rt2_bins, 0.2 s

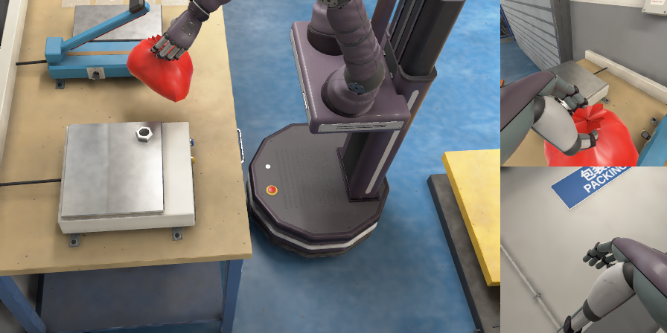R 582 -128 1541, 79 61 4, 55 -74 39, 114, tips 15 -24 137, 21 109 141, 4 109 141, -13 110 136, -28 111 118. L 637 57 1088, 53 -23 -81, -40 -92 0, 22, tips 15 -19 139, 21 -58 142, 4 -54 140, -13 -50 136, -28 -53 121. Camera 593 1249 2236, -12 -55 -83, -99 11 8

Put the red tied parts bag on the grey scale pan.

0 128 128 128 128 128 128 0 128 128 128 128 128 128 128 128 128 128 128 128 128 128 128 144 158 138 128 128 133 240 128 128 128 128 128 128 128 128 128 128 128 128 128 128 128
